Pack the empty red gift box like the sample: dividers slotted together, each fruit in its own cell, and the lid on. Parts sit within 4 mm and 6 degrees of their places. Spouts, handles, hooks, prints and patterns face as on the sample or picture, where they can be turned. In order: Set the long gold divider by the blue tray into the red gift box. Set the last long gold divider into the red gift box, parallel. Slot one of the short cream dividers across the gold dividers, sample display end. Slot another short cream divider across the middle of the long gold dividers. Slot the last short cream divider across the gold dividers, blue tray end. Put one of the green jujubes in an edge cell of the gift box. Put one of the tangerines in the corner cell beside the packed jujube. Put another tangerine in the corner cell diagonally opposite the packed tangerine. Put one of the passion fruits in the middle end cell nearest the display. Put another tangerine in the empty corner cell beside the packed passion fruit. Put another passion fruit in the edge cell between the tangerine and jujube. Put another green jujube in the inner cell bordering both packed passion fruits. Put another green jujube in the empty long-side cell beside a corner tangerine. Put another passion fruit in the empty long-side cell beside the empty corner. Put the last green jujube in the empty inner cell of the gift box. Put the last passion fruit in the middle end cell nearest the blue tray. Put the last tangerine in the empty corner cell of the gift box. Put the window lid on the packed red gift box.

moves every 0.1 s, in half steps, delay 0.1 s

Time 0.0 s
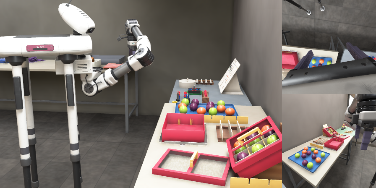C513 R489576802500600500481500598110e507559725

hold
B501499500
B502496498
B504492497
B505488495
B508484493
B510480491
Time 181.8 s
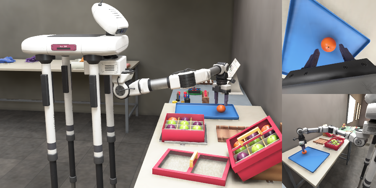C513 R626643762500600499558499419062e563589698

R498528501500500500497
R500514500
R500506500500500500497
hold
R500500500500500500497
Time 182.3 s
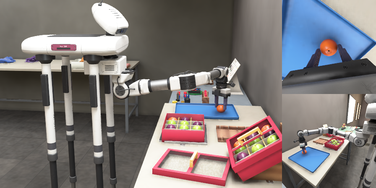C513 R626647762500600499558499419056e563591698

hold
R500500500500500500497
R500498500
R500494500
R500486500
R500470500500500500497
R499454498
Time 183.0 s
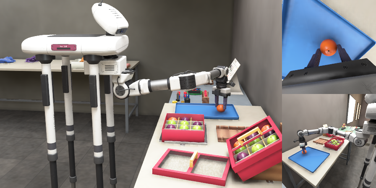C513 R626645762500600499558499419053e563589698

R495428494
R490412485
R476418463
R459440441
R444470419
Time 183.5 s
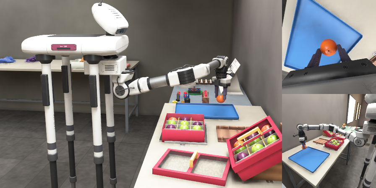C513 R623627757501600499558499419053e559580691

R437488410501500502500
R433500405e446504395
R433502405
R433502405
R432500403
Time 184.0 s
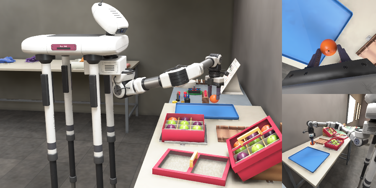C513 R606624734501600500558499419053e544579666

R432500403
R433500405
R433502405
R433502405
R436502408
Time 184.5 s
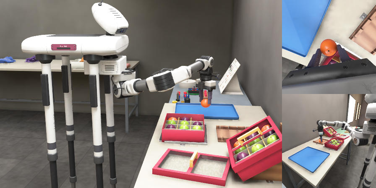C513 R589624710501600500558499419053e522581647

R442504416
R455520436e436528464
R472540458e459538474
R488558481e479536483
R495564494
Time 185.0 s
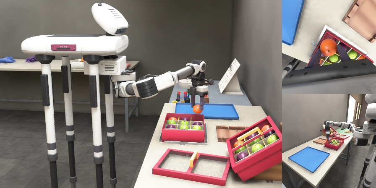C513 R577630694501600500558499419053e507588638

R497554500
R500536500
R501516502
hold
R500500500
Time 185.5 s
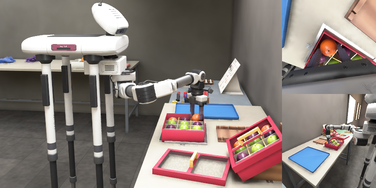C513 R577640693501600499558499419053e507591638

hold
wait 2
R501504502
R502508503
R502510503
R501508502500498500504
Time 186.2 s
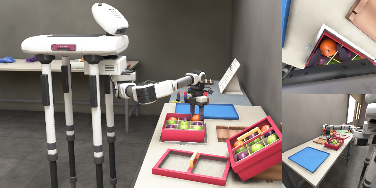C513 R577641694501600499558499419053e507592638

hold
hold
hold
hold
hold
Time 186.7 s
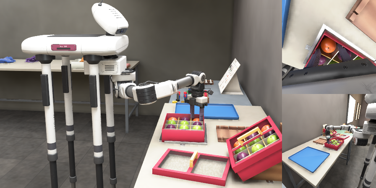C513 R577642694501600499559499419057e508592638

hold
hold
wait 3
R500494500
R500486500
R502476499
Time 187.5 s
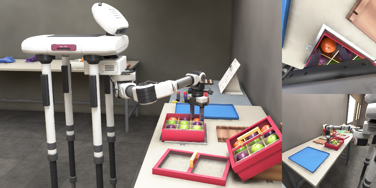C513 R577641694501600499559499419057e507592638

R500466497
R498456491500498500500
R497450480500494500487
R493462452500490500500
R489478425500488500500e446484486
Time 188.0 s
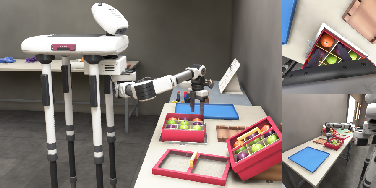C513 R577630689501600499562499421057e504587637

R485492403501488502500e429480484
R483496394500488500500
R480500391500488500500
R482500390500486500500
R484500388500486500500
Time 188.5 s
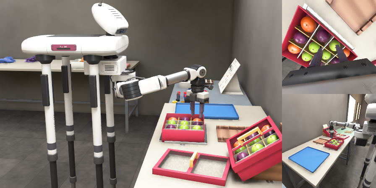C513 R572629663500600500570500429044e488587634

R483500391497486500500e453494496
R482502390497486500500e454480500
R482500390499486498500e463484501
R482500390500486500500
R484500388500486500500
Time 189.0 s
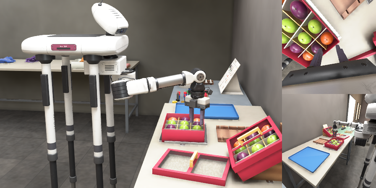C513 R567629635501600500579500438044e478586633

R482500390498486501500
R482500390497488500500
R482500390497488500500
R482500390500486500500
R482500390498486501500
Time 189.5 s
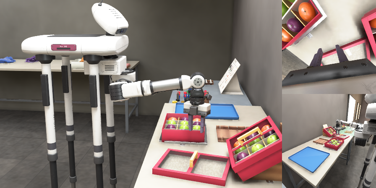C513 R561629607500600501585500448044e477588633

R485498390497486500500
R485498390497486500500
R483498391497486500500
R484500396497488500500
R487502409497488500500
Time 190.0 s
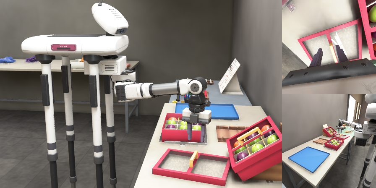C513 R556630579500600500591500458044e486588633

R492516435498490501500
R496530462498492501500
R499532483
R502522496499498498500
hold
